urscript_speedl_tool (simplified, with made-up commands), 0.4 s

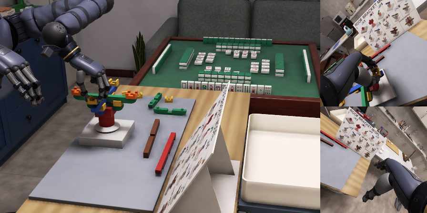R -346 414 1000, 0 100 0, 96 0 -28, 96, tips 15 -12 123, 21 106 124, 4 106 125, -13 107 122, -28 104 102. L -214 547 1297, 5 100 -1, -98 5 22, 26, tips 15 -24 125, 24 -64 126, 6 -66 125, -10 -42 56, -22 -42 51. Camera 743, -1 41 91, 100 2 0

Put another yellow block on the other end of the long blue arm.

right: speedl(in_tool([0.000, 0.000, 0.000, 0.00, 0.00, 0.00]), a=5)
right: rq_move(0)
right: set_thumb([0.000, 0.000, 0.000])
right: set_index([0.000, 0.000, 0.000])
right: set_middle([0.000, 0.000, 0.000])
right: set_ring([0.000, 0.000, 0.000])
right: set_little([0.000, 0.000, 0.000])
left: speedl(in_tool([0.003, 0.000, 0.008, -0.01, 0.00, -0.10]), a=5)
left: rq_move(226)
left: set_thumb([0.000, 0.000, 0.000])
left: set_index([0.000, 0.000, 0.000])
left: set_middle([0.000, 0.000, 0.000])
left: set_ring([0.000, 0.000, 0.000])
left: set_little([0.000, 0.000, 0.000])
